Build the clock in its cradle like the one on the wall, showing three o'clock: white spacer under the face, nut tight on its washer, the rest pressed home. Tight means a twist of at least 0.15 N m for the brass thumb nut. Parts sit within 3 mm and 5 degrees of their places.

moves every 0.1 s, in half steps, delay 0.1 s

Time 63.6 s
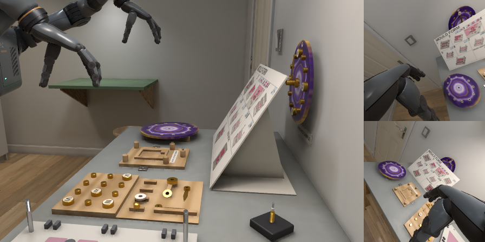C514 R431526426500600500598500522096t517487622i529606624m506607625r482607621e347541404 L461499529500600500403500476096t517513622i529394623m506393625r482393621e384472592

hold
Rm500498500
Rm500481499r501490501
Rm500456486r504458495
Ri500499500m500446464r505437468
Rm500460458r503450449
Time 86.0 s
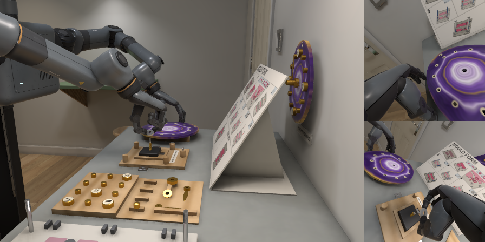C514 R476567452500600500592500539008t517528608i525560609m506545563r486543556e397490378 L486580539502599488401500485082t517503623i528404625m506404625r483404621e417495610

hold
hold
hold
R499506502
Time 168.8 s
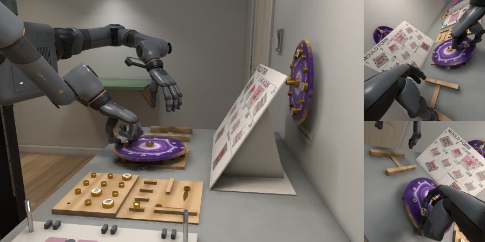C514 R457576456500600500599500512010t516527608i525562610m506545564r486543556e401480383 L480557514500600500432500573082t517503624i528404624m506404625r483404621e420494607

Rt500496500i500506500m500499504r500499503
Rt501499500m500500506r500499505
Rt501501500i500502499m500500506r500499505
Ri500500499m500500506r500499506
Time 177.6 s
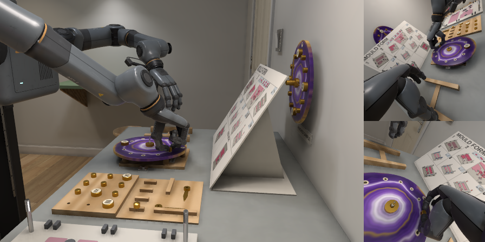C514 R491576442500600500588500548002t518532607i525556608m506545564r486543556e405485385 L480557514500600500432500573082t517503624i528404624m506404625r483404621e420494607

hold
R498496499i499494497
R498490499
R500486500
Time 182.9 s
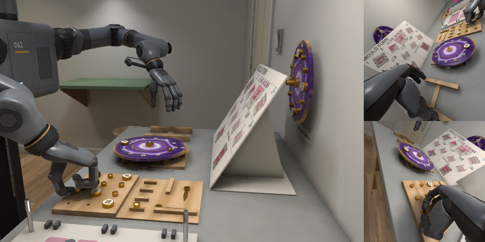C514 R442583394500600500587500548002t517532607i525557608m506544575r487540566e350484370 L480557514500600500432500573082t517503624i528404624m506404625r483404621e420494607

Rt501509497i499492496m500500497r500500497
R500498500m500500497r500500497
R500490500m500500497r500500497
R500480500i499491495m500500497r500500497
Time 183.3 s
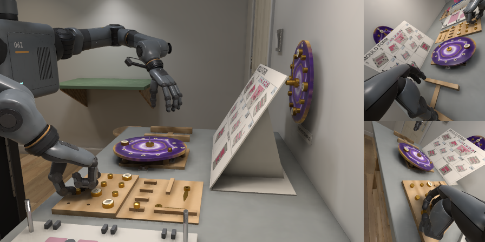C514 R442583394500600500587500548000t517534607i525557609m506544570r487540562e350484370 L480557514500600500432500573082t517503624i528404624m506404625r483404621e420494607

R500470500m500500497
R502462504m500500497r500501498
R521460522500496500500
R542462544499488502500m500500497r500501498
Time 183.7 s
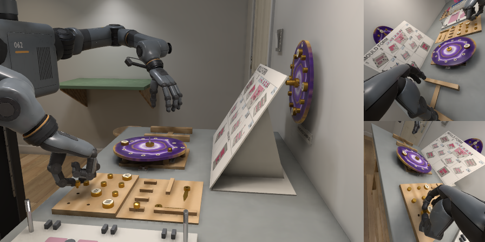C514 R442577394500600500588500548000t517534607i525557609m506544566r487541559e346484371 L480557514500600500432500573082t517503624i528404624m506404625r483404621e420494607

R564468565499482502500
R576476577500476500500
R580482583500472500500m500501499r500501499
R578486584500470500500
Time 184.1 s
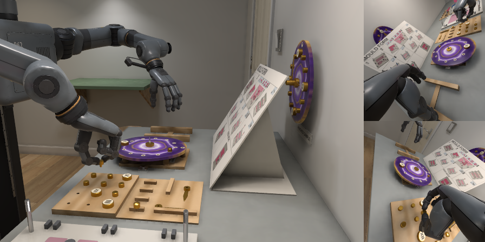C514 R455570407500600500580500559000t517534607i525557609m506544564r487542557e361481370 L480557514500600500432500573082t517503624i528404624m506404625r483404621e421494607

R578490584500470500500
R577496583501472498500e612498534
R575504579501474498500
R570512572498480499500
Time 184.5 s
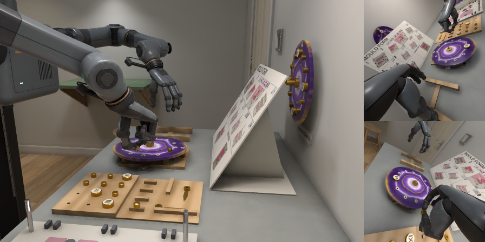C514 R473568426499600500565500576001t517534607i525557609m506545563r486543556e386480375 L480557514500600501432500573082t517503624i528404624m506404625r483404621e420494607

R546524551498488499500
R521528525501494498500
R506520505501498498500
hold
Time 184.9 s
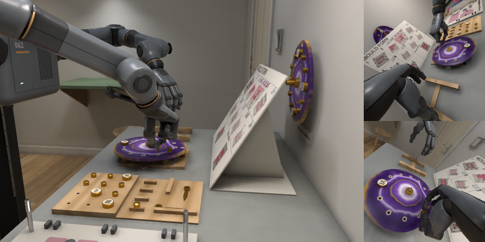C514 R484572437499600500556501583001t517534607i525557609m506545563r486543556e401484382 L480557514500600500432500573082t517503624i528404624m506404625r483404621e420494607

hold
hold
R496500499
R494502498
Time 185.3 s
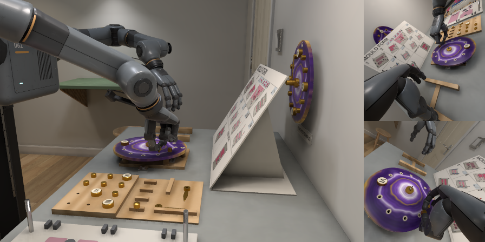C514 R484573437500600500556500583001t517534607i525557609m506545563r486543556e401485382 L480557514500600500432500573082t517503624i528404624m506404625r483404621e420494607

R495504496
R497506497
R500508500
R500508503
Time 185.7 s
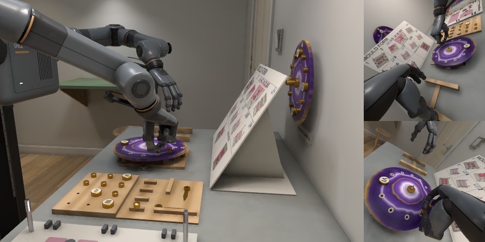C514 R483574436500600500556500583001t517534607i525557609m506545563r486543556e401485381 L480557514500600500432500573082t517503624i528404624m506404625r483404621e420494607

R500508500
R498508499
R500506500
hold
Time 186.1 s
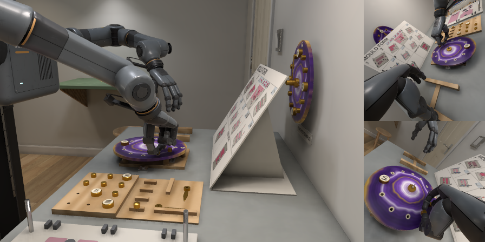C514 R483576437500600500556500583001t517534607i525557609m506545563r486543556e401486382 L480557514500600500432500573082t517503624i528404624m506404625r483404621e420494607

hold
hold
Rt501504499i500495498
Rt500500499i500499500
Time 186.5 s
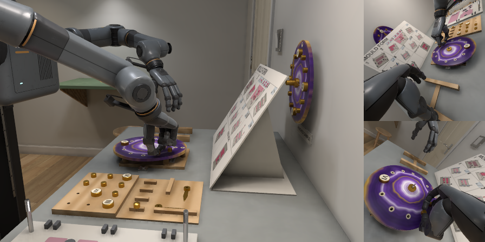C514 R483576437500600500556500583001t516534607i525557609m506545563r486543556e401486382 L480557514500600500432500573082t517503624i528404624m506404625r483404621e420494607

Rt500499500i500501500
Rt500498500i500502500
Rt500498500i500503500
Rt500497500i500503500
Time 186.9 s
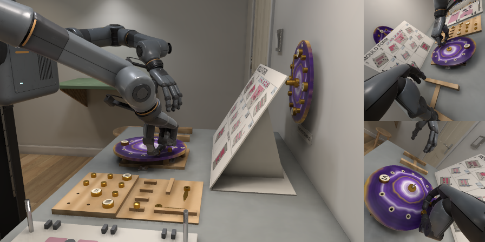C514 R483576437500600500556500583003t516532607i525558609m506545563r486543556e401486382 L480557514500600500432500573082t517503624i528404624m506404625r483404621e420494607

Rt500492502i501509500m500499504r500499504
Rt501493501i501509500m500498507r500499505
Rm500499508r500500506
Rm500500506r500499506
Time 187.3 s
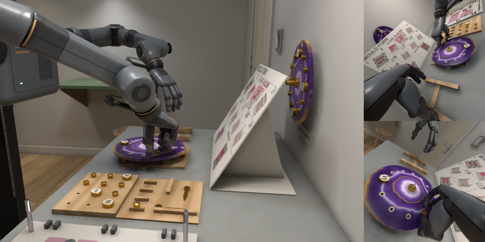C514 R483576437500600500556500583013t516525608i526566609m506544567r487542559e401486382 L480557514500600500432500573082t517503624i528404624m506404625r483404621e420494607

Rm500501505
Rm500500503r500499503
hold
Rr500500501
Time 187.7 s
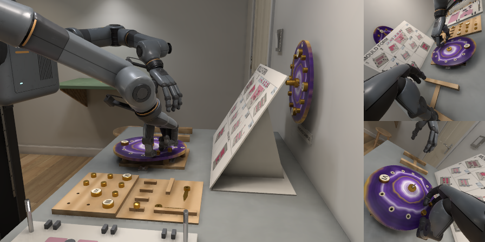C514 R483576437500600500556500583016t517524608i526569609m506544574r487540566e401486382 L480557514500600500432500573082t517503624i528404624m506404625r483404621e420494607

R500498500
R500496500
R500488500
R500478500e494486501
R494474485500502500500e484482495
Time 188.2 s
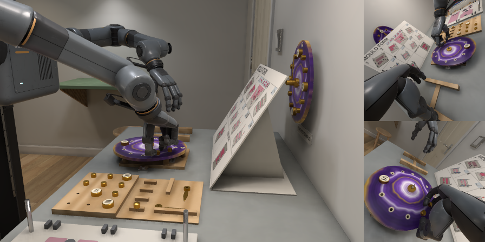C514 R483575437500600500556500583016t517524608i526569609m506544574r487541566e401486382 L480557514500600500432500573082t517503624i528404624m506404625r483404621e420494607

R485476462500504500500
R475484436500508500500
R468494415500514500500
R465504404500518500500
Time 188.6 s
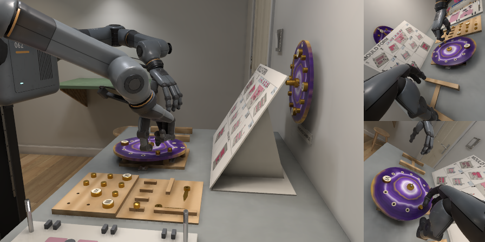C514 R480570429500600500559500581016t517524608i526569609m506544574r487541566e394483378 L480557514500600500432500573082t517503624i528404624m506404625r483404621e420494607

R463508403500520500500e439498476
R465512404502522501500e443496482
R465514407502522501500
R466518405500520500500
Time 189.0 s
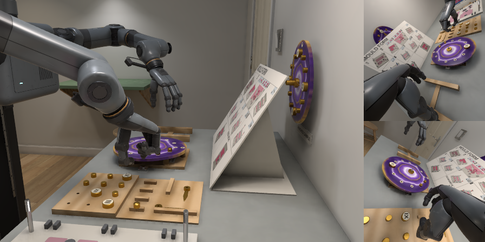C514 R472571408500600500571499571016t517524608i526569609m506544574r487541566e380483372 L480557514500600500432500573082t517503624i528404624m506404625r483404621e420494607

R466520405499518502500
R468524415499516502500
R474528427500512500500
R482530452500508500500
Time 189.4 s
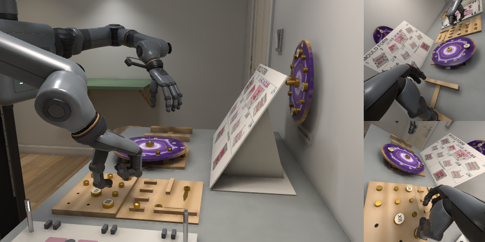C514 R464576387500600500580500560016t517524608i526569609m506544574r487541566e370484370 L480557514500600500432500573082t517503624i528404624m506404625r483404621e420494607

R492528478
R499522494
hold
hold
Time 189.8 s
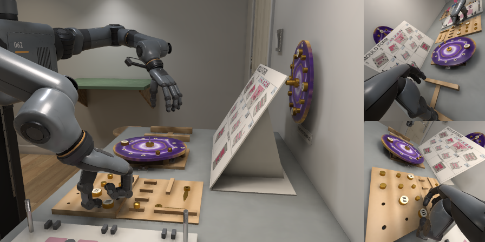C514 R462582381500600500582500557016t517524608i526569609m506544574r487541566e369486369 L480557514500600500432500573082t517503624i528404624m506404625r483404621e420494607

hold
hold
R500502500t500505500i499495500
R500504500
Ri499495500
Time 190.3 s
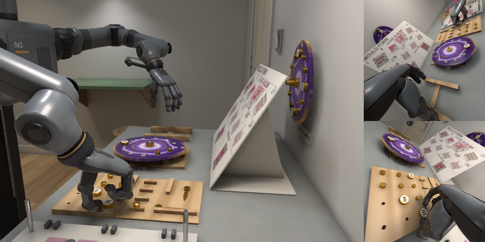C514 R462582381500600500582500557014t517525608i526568609m506544574r487541566e370486369 L480557514500600500432500573082t517503624i528404624m506404625r483404621e420494607

Ri499495500
Rt500497500i499495500
Rt500498499i500499499
Rt501504498i500496497m500500499r500500499
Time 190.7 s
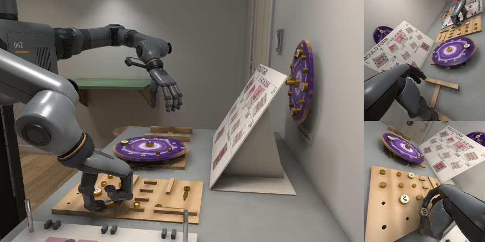C514 R462582381500600500582500557009t517527608i525562610m506544574r487541566e370487369 L480557514500600500432500573082t517503624i528404624m506404625r483404621e420494607

Rt501511496i499492495m500500497r500500497
Rt502514495i499489494
Rt502512495m500500497r500500497
R500490500t503513495i499487493m500500497r500500497
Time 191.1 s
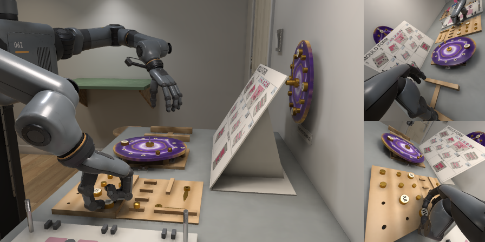C514 R462583381500600500582500557007t516529607i525561609m506544572r487541564e370487369 L480557514500600500432500573082t517503624i528404624m506404625r483404621e420494607

R500480500t503513495i499486493m500500497
R500470500m500500497r500500497
R501462506m500500497
R506460528m500500497r500501497e489482504
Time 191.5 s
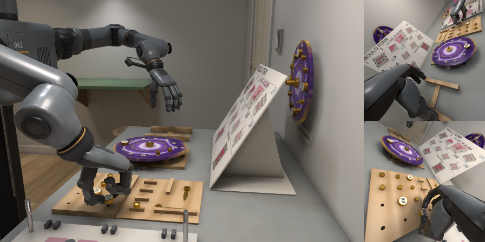C514 R462579380500600500582500557007t516529608i525561610m506544568r487541561e368486369 L480557514500600500432500573082t517503624i528404624m506404625r483404621e420494607

R511462553500502500500
R517468581500504500500m500501498r500501498
R519476598500504500500
R522480606500504500500
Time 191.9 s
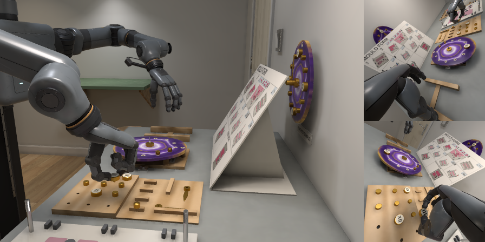C514 R464571391500600500583500556007t516529608i525561610m506544565r487542558e367483370 L480557514500600500432500573082t517503624i528404624m506404625r483404621e420494607

R523486609500506500500
R523490609500506500500e546492509
R521496607500506500500e554494513
R520504602500506497500e560506515
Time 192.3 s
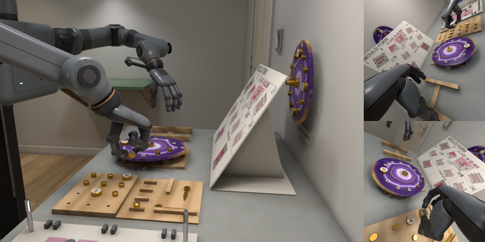C514 R469568415499600500585501553007t516529608i525561610m506545564r487542557e375481372 L480557514500600500432500573082t517503624i528404624m506404625r483404621e420494607

R519514590e560516515
R513524560501502498500
R507530526
R502520507
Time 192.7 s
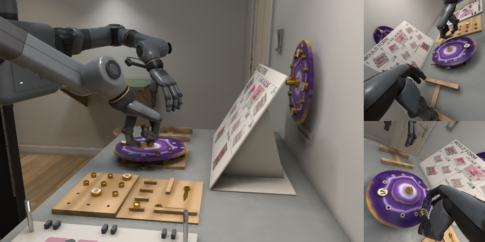C514 R474570434500600499586501551007t516529608i525561610m506545564r487542557e387483375 L480557514500600500432500573082t517503624i528404624m506404625r483404621e420493607

hold
hold
hold
R497502500
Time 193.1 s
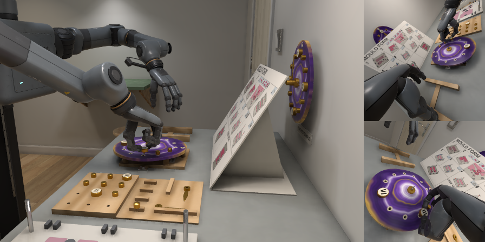C514 R474573435500600500586500551007t516529608i525561610m506545564r487542557e389485375 L480557514500600500432500573082t517503624i528404624m506404625r483404621e421494607

R494506498500496500500
R497508497
R498508499
R499510502
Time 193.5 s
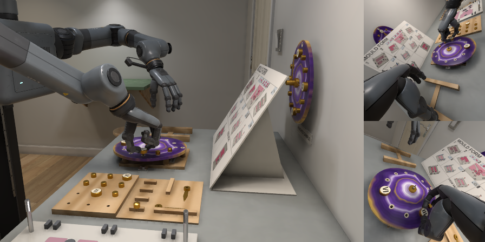C514 R473574435500600500585500552007t516529608i525561610m506545564r487542557e388486375 L480557514500600500432500573082t517503624i528404624m506404625r483404621e421494607

R500508500
R500506500
hold
hold
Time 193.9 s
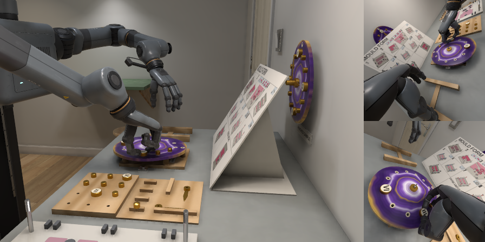C514 R473576435500600500585500552007t516529608i525561610m506545564r487542557e389487375 L480557514500600500432500573082t517503624i528404624m506404625r483404621e421494607

Rt503510496i499489494m500500499r500501500
R500500500t501503499i500496498
Rt500499500i500501500m500500501r500499500
Rm500500501r500499500
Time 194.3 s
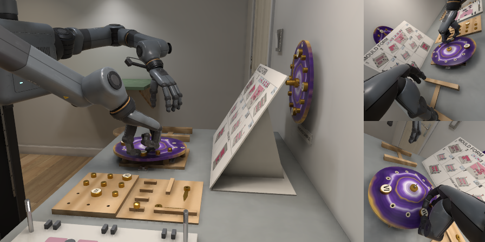C514 R473576435500600500585500552008t516529608i525561610m506545564r486543557e389487375 L480557514500600500432500573082t517503624i528404624m506404625r483404621e421494607

Rt500498500i500502500
Rt500497500i500503500
Rt500493501i501508500m500500501r500500502
Rt501496500i501506500m500499505r500499505
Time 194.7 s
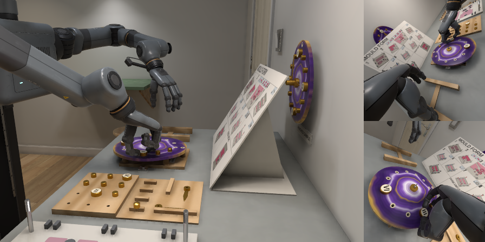C514 R473576435500600500585500552012t516526608i525564610m506545565r487542557e389487375 L480557514500600500432500573082t517503624i528404624m506404625r483404621e421494607

Rt501499500m500500506r500499505
Ri500500499m500500506r500499506
Rm500500505r500500505
Rt500501500
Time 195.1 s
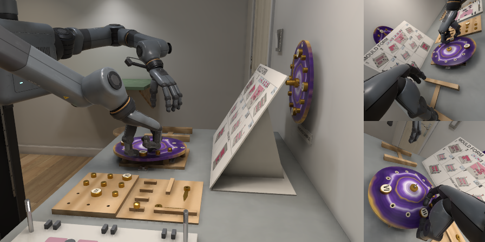C514 R473576435500600500585500552017t517523608i526569609m506544572r487540564e389487375 L480557514500600500432500573082t517503624i528404624m506404625r483404621e420494607

R500498500m500500502r500500502
R500496500
R500492500m500500501
R500484500
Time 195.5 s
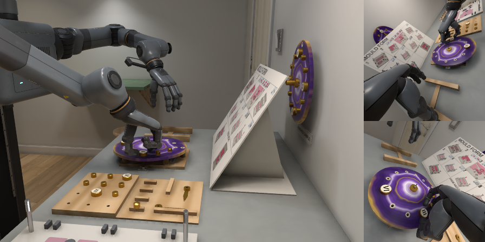C514 R473575435500600500585500552016t517524608i526568609m506544574r487540567e389486375 L480557514500600500432500573082t517503624i528404624m506404625r483404621e420494607

R498474496
R489474476
R477480453
R466492428
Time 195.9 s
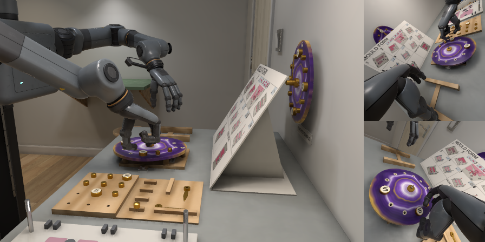C514 R472570431500600500585500552016t517524608i526568609m506544575r487540567e385484374 L480557514500600500432500573082t517503624i528404624m506404625r483404621e420494607

R457504413
R456512408
R458516409502498501500
R458522412
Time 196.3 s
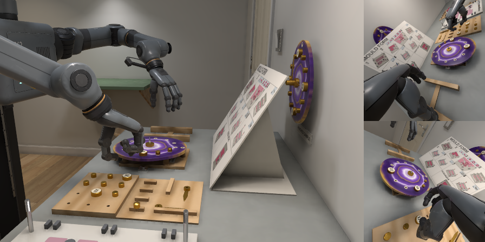C514 R462571412501600500585499552016t517524608i526568609m506544575r487540567e370482371 L480557514500600500432500573082t517503624i528404624m506404625r483404621e421494607

R460524413
R465530425
R474532443
R484532469
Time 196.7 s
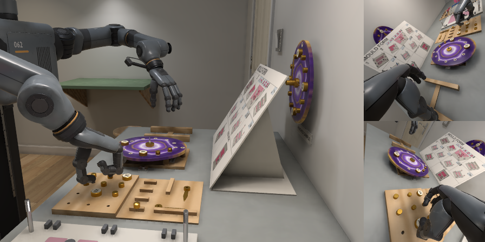C514 R454577395501600500585499553016t517524608i526568609m506544575r487540567e360483370 L480557514500600500432500573082t517503624i528404624m506404625r483404621e421494607

R495528491
R500516500
hold
R500500500
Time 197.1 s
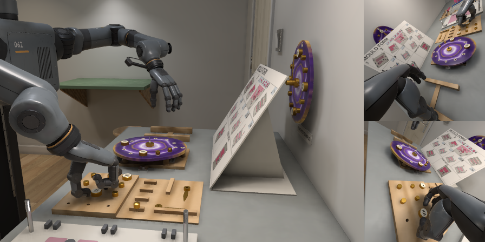C514 R453582392500600500585500553016t517524608i526569609m506544575r487540567e361484369 L480557514500600500432500573082t517503624i528404624m506404625r483404621e420494607

hold
Rt501503500i500497500
R500502500t500505500i499495500
R500504500
R498504499i500495500
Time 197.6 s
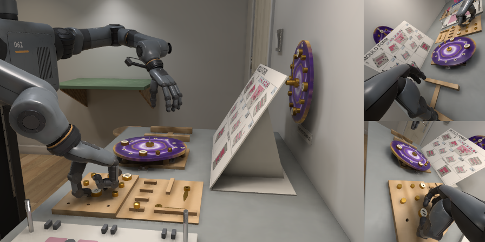C514 R453582392500600500585500553012t517526608i526566609m506544575r487540567e361484369 L480557514500600500432500573082t517503624i528404624m506404625r483404621e420494607

Rt500499500i499495500
Rt500497500i500499500
Rt501503498i500496498m500500499r500500499
Rt502510496i500493495m500500497r500500497
